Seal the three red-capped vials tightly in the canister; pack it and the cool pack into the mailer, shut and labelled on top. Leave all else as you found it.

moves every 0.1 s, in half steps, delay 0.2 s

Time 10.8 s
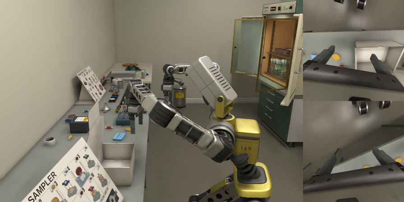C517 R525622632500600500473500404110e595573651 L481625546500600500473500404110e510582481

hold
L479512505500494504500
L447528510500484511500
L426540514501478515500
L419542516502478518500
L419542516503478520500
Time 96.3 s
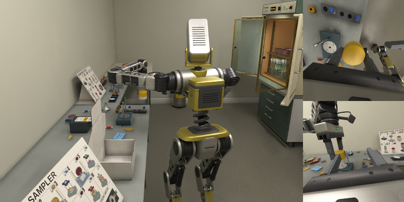C517 R499611718402481489491490599080e610637683 L483623693500600500600500491061e444576634

R524422561496542511500
R514452529496524505500e549444557
R511470515496516500500e566404579
R517482524494518498500e566382579
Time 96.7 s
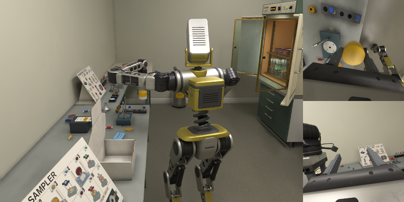C517 R503590732407470521524492597080e613632688 L483623693500600500600500491061e444576634

R522488532493522495500e548388559 Le501492498
R518488531493522495500
R518488524492520493500
R524500522489524483500
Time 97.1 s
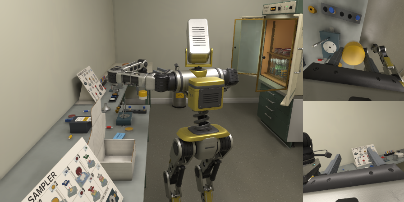C517 R507586737410473535538496593080e626611703 L483623693500600500600500491061e444575634

R536514524483532472500
R544530519481534460500
R552552505479530449500
R562570490478524440500
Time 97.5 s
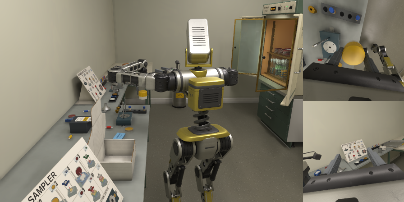C517 R513587742417490555555497583080e630591708 L483623693500600500600500491061e444575633

R570578474478518434500
R578578464480512430500
R586576454482506429500
R593570448482502429500
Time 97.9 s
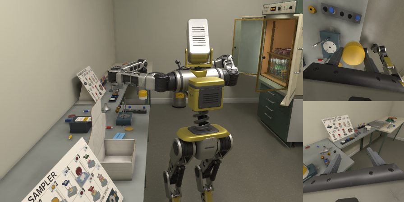C517 R527602739433534566563480575080e634567707 L483623693500600500600500491061e444575633

R599562444484500430500
R604554442484496430500
R609544441484494430500
R594532451486494441500
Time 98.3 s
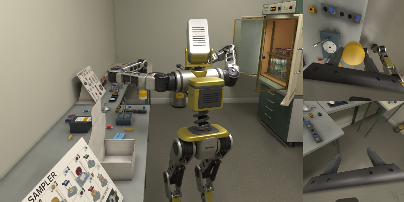C517 R549616728461569561548458577080e635550701 L483623693500600500600500491061e444575633

R549516472493496469500
R513506490497498490500
hold
R496500500
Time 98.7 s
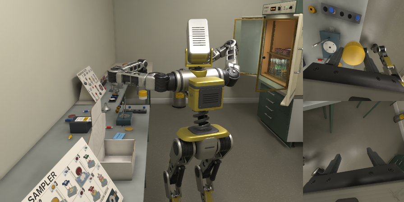C517 R565621720485582555529451582080e636541697 L483623693500600500600500491061e444575633

B499500501
B495500504
B488500508
B480500512
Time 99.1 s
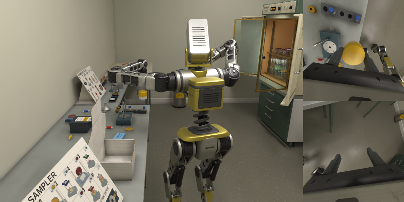C517 R564621720485583554529451582080e635541697 L483623693500600500600500492061e444575633

B472500517
B465499521
R499498497 B459499525
B453499529
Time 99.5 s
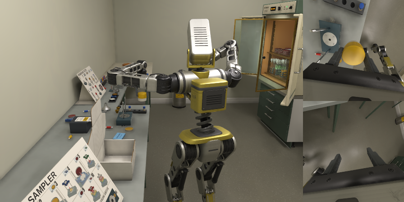C517 R562621711483583554526451583080e634541692 L482623680500600500600500496061e445575621

L499500497 B448498533
B443498536
B439498538
B435498540
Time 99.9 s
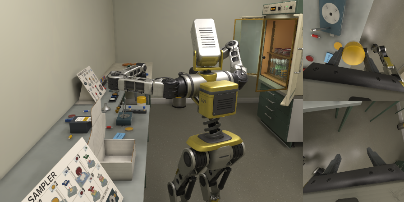C517 R559621689478583552518451585080e633541678 L482623652500600500600500505061e451575592

B432497543
B430497544
R500500500 B429497545
B428497545
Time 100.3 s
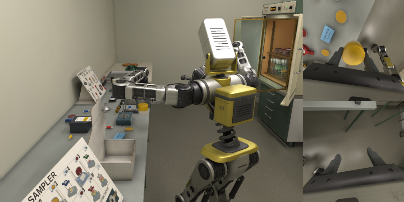C517 R558621660472583549507451587080e633541659 L487623613500600500598500517061e462575551

B428497545
B429497544
B431497543
B434497541
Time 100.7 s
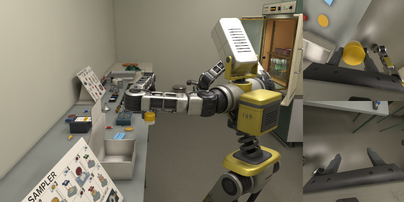C517 R562621629465583545495451587080e636541638 L498623573500600500595500530061e482575507

B437498539
B441498537
B445498534
B450499531
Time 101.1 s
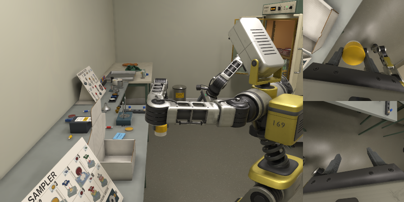C517 R569621601460582540485451586080e641541618 L512623537500600500591500542061e505575470

B456499528
B463499524
B470499519
R501502503 B477500514
